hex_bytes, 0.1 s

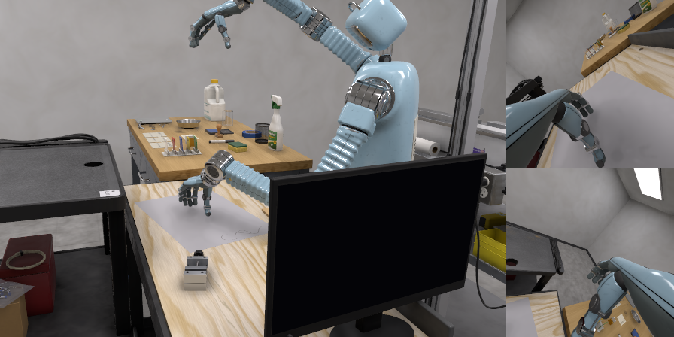R -143 8 1546, 0 100 0, -91 0 41, 108, tips 16 23 126, 25 155 127, 7 155 127, -11 156 122, -28 156 103. L -160 530 1384, 1 100 0, 56 -1 -83, 93, tips 16 -35 127, 25 -143 127, 7 -144 127, -11 -144 122, -28 -147 106. Camera 562, 1 27 96, 100 -3 0

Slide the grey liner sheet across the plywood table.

80080080080080080000080080080080080080080080080080080080080080080080080281F80080080023D800800800800800800800800800800800800800800800
